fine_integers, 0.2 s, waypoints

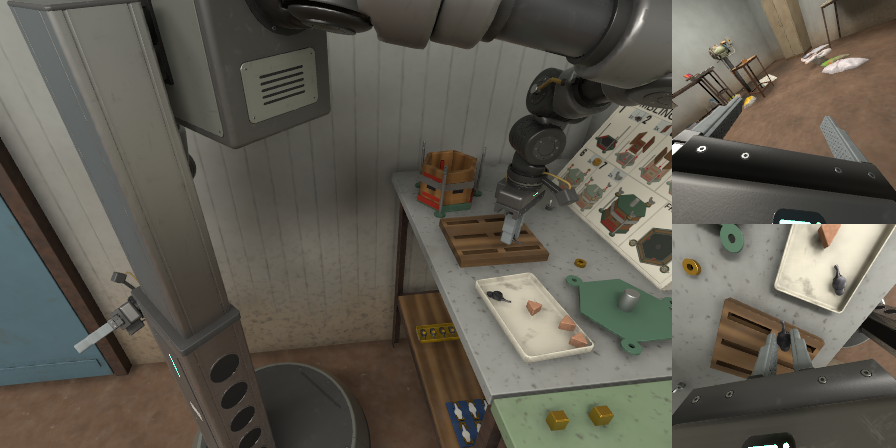R 431 -381 937, 0 0 -100, -100 6 0, 19. L -285 219 747, -99 -1 -14, 8 77 -63, 110. Base. Camera -263 -580 1422, 57 59 -57, 70 -72 -5
43082,-38124,93684,-21511,22871,24,1886,-28485,21947,74696,-5850,-16393,5204,11000,0,0,0

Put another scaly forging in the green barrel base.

46759,-33001,95264,-21509,22898,6,0,-28485,21951,74699,-5853,-16392,5208,11000,-73,-1,1
